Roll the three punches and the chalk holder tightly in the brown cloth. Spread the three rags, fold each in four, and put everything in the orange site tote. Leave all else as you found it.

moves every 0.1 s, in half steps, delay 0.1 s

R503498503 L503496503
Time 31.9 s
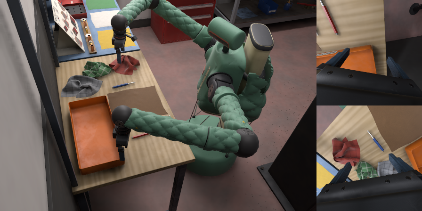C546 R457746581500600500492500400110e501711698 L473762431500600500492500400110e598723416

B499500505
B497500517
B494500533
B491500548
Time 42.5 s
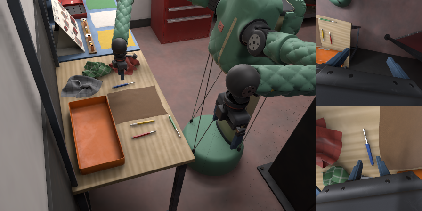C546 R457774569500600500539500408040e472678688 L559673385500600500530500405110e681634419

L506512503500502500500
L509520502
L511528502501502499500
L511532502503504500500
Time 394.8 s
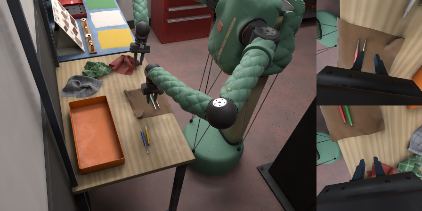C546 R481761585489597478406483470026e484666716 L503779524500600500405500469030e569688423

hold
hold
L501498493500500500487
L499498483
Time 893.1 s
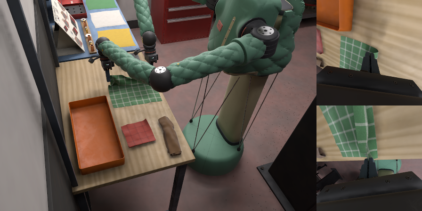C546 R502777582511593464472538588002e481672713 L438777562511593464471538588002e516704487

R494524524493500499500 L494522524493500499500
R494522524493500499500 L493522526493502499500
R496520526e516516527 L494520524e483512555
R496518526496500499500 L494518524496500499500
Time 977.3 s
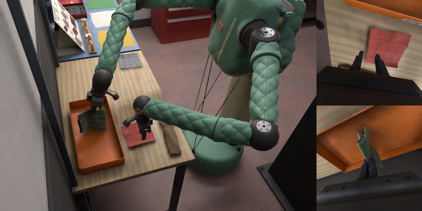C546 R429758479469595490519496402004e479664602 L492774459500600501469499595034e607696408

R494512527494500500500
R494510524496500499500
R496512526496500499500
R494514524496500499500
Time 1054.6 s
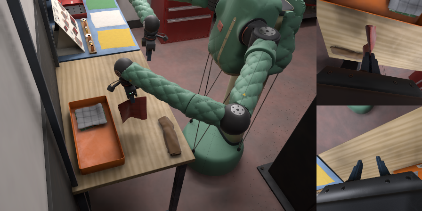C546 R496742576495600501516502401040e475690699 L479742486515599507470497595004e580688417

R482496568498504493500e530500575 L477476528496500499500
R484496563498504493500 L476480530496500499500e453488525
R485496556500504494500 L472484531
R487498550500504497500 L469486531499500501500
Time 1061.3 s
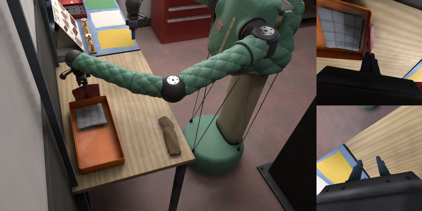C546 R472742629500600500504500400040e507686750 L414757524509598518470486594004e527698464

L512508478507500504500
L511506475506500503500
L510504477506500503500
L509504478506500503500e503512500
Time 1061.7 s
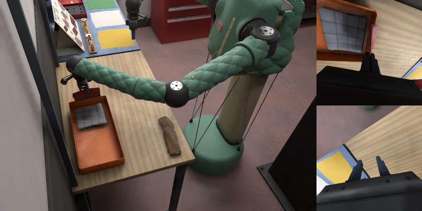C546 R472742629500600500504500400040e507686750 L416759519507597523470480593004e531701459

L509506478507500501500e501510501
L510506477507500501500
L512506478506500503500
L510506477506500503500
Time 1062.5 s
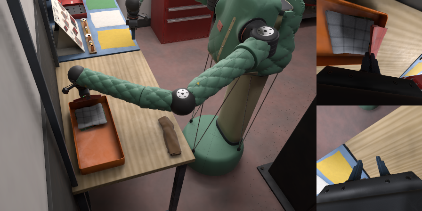C546 R472742629500600500504500400040e508686750 L418763511504595530471472592004e537704453

hold
hold
hold
L505500488503500500500
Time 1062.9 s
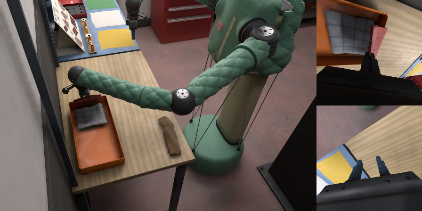C546 R472742629500600500504500400040e508686750 L418763511505595530471472592004e537704453

L509504481506500503500
L511506475506500503500
L511506475506500503500
L509506478507500501500
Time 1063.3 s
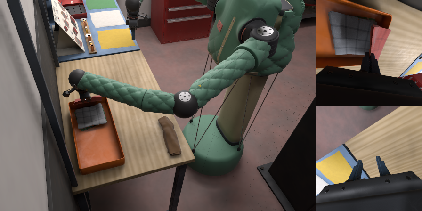C546 R472742629500600500504500400040e507686750 L420764507504594533471469591004e539706450

L509506478507500501500
L510506477506500503500
L510506477506500503500
L510506477506500503500
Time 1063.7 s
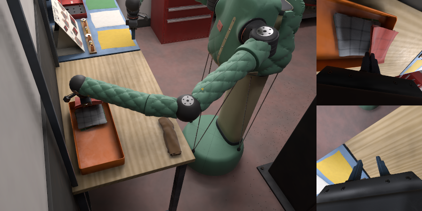C546 R472742629500600500504500400040e508686750 L421766503503593537472465589004e542708448

L509506478506500503500e500510503
L509506478506500503500
L509506478506500503500
L509508478507500501500
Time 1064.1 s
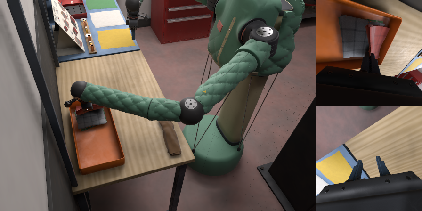C546 R472742629500600500504500400040e508687750 L422768498501591541472461588004e545710445

L507510480507500501500
L509514481506500503500
L510514482506500503500
L509512481506500503500
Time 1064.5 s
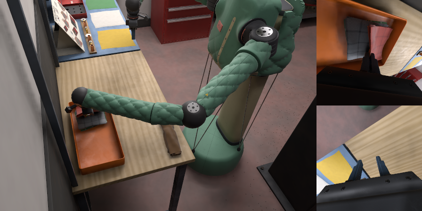C546 R472742629500600500504500400040e508687750 L424771495500589545473457586004e548713443

L509514481506500503500
L508516485506500503500
L506518487506500503500
L505518488506500503500
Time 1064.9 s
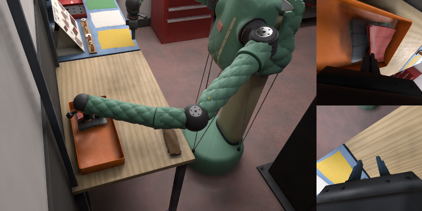C546 R472742629500600500504500400040e508687750 L425775491499587548473453584004e550716442

L505520491506500503500
L505520494506500503500e489514515
L505516494504500501500
L504508493504498501500
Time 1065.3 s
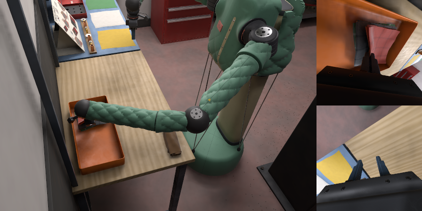C546 R472742629500600500504500400040e508687750 L425780490498585552474449582004e552719441

L503506497
hold
L503498500
hold
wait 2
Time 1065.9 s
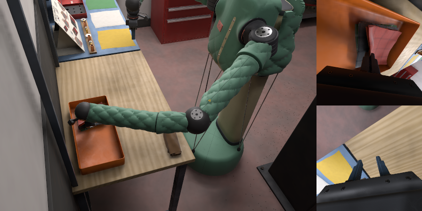C546 R472742629500600500504500400040e508687750 L425781489497585553474448581004e553720441

L503496500500500500510
hold
hold
hold
hold
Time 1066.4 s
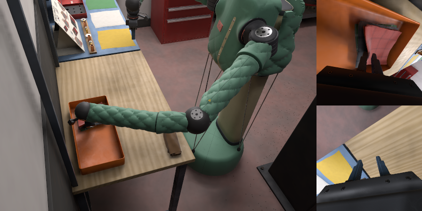C546 R472742629500600500504500400040e508687750 L425781489497585553473448581014e552720441

hold
L503498497
L504496496
L505496491497502500500
L506492487494502497500
L508490483491500498500
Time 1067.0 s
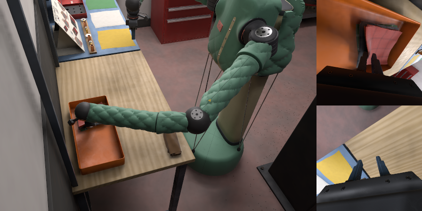C546 R472742629500600500504500400040e508687750 L426781488498586552474449582014e553720441

L509486481491500498500
L512484481491500498500
L510482482491500498500
L509482484493500499500
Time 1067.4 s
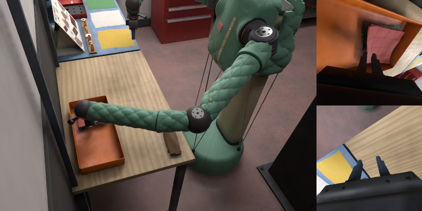C546 R472742629500600500504500400040e508687750 L427778485500589546473455585014e553717440

L508480485493500499500
L508478488493500499500
L508480488493500499500
L507486490493500499500
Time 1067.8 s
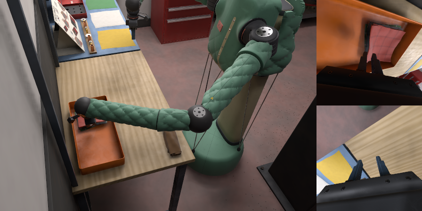C546 R472742629500600500504500400040e508687750 L428775482500591542473460587014e554714438

L505490494
L504492496
hold
hold
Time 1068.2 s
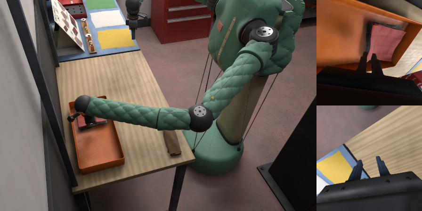C546 R472742629500600500504500400040e508687750 L429773481501592539472462588014e554712437

L503498500
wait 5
L507492498497496500540
L514482496496494499540
L525464490490488496540e505478491
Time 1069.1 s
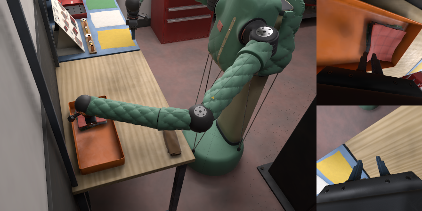C546 R472742629500600500504500400040e508687750 L429773481500592538471464588017e554712437

L536450487486480495540e510468482
L547442486484476494525e519462476
L559444483484472494500e530462470
L567456485487470494500
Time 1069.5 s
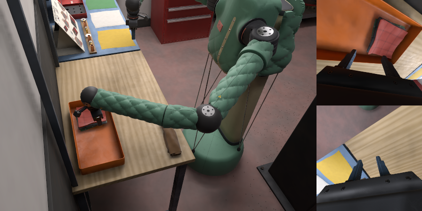C546 R472742629500600500504500400040e508687750 L437763478499596528457474586074e560705431

L574470486488468492500
L579484487490468493500
L581486487491466495500
L584488487491466495500
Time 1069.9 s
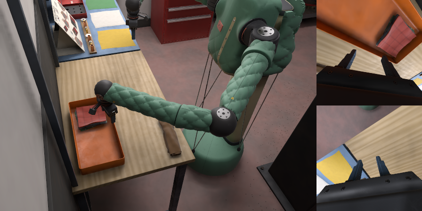C546 R472742629500600500504500400040e508687750 L452758475497598519437483576074e572700422

L586488488493464493500e552488472
L587488490493464493500e554486473
L586488488493466493500e551486476
L587490490491466495500
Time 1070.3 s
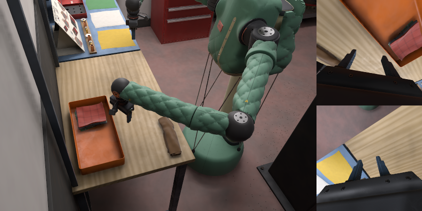C546 R472742629500600500504500400040e508687750 L470756473497599513419490558074e585696415

L582492490491466495500
L582496493494466495500
L580502494494464495500
L578508497496462496500
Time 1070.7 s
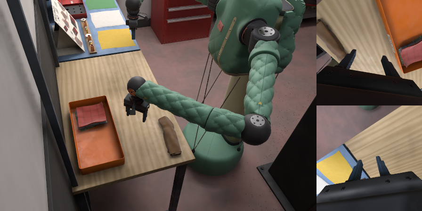C546 R472742629500600500504500400040e508687750 L486755471497600506407495536074e599694410

L575512500497464497500
L574516502497464497500
L572516500498464496500e541496491
L574516502498464496500e538498494
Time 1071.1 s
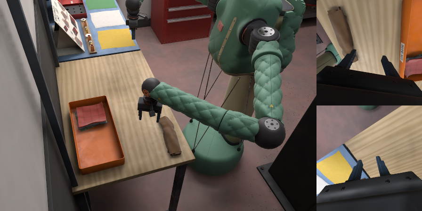C546 R472742629500600500504500400040e508687750 L502758471498600503401498510074e611695406

L574516502497464497500e545502492
L572520503497466497500
L572522503497466497500
L567528506497472497500
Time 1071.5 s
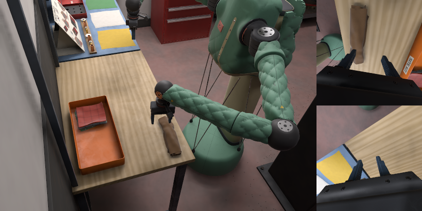C546 R472742629500600500504500400040e507687750 L517763471499600501401499484074e623694404

L560532508499478499500
L543526506501486499500
L526514504501492499500
L511506502
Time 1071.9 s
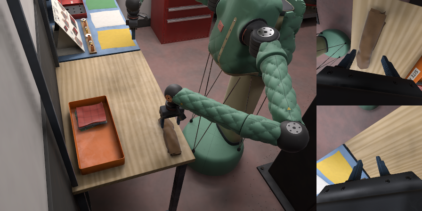C546 R472741629500600500504500400040e507687750 L527768472500600500405500470074e631696404

hold
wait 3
L501496501
L500496503
hold
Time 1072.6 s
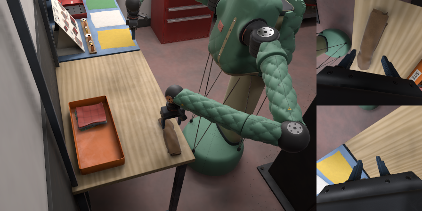C546 R472742629500600500504500400040e507687750 L528769472500600500405501470074e632696404

hold
hold
L503500503499500501503
L503504503
L504514501500502500500
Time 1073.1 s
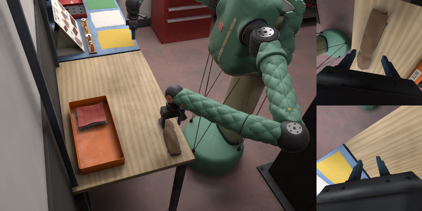C546 R472742629500600500504500400040e507687750 L528769473500600500405500470074e632696404

L504522501
L504528501500504500500
L504530501
L506532503499504501500
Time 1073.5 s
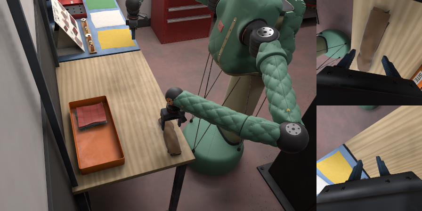C546 R472742629500600500504500400040e507687750 L528774473500600500404500471077e632697404

L506532503e489506501
L504530501500502500500
L503528500
L504530501
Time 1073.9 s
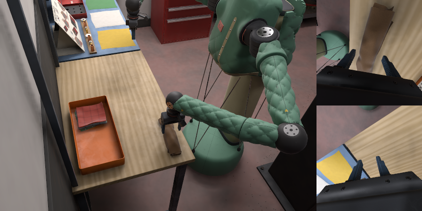C546 R472741629500600500504500400040e507687750 L529781473500600500404500473077e631698404

L501530501
L501530501
L501524501
L501516501
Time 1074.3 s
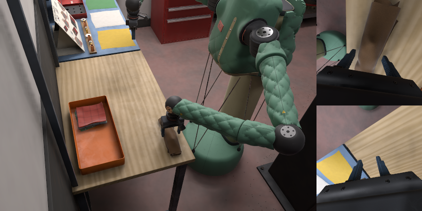C546 R472742629500600500504500400040e507687750 L529788473500600500404500473077e630701404

L501508501
hold
L503500500
hold
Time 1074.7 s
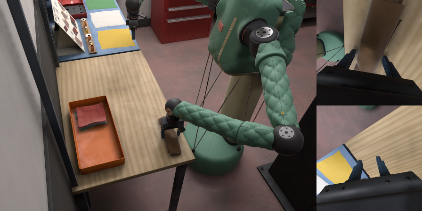C546 R472742629500600500504500400040e507687750 L529791473500600500404500473077e630702404

hold
hold
hold
L501496501500500500477
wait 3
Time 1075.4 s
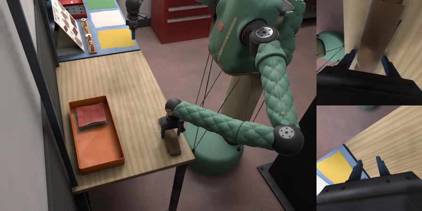C546 R472742629500600500504500400040e507687750 L529791473500600500404500473067e630702404

L501498501
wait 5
L501498501500500500490
L501498501500500500490
L501496501500502500490
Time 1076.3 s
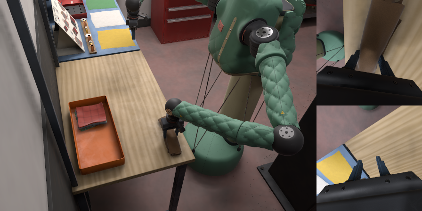C546 R472742629500600500504500400040e507687750 L529791473500600500404500473047e630702404

L501496501500500500490
hold
hold
hold
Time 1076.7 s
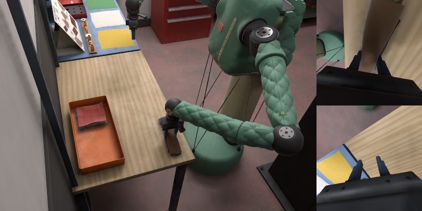C546 R472742629500600500504500400040e507687750 L529791473500600500404500473040e630702404

hold
L501498501499500501493
L501498501499500501504
hold
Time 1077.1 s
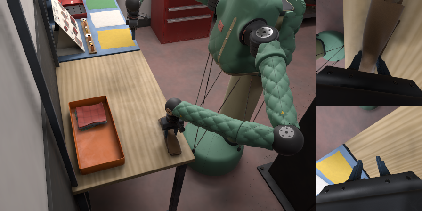C546 R472742629500600500504500400040e507687750 L529791473500600500404500473040e630702404

L503500500
hold
hold
L501498501
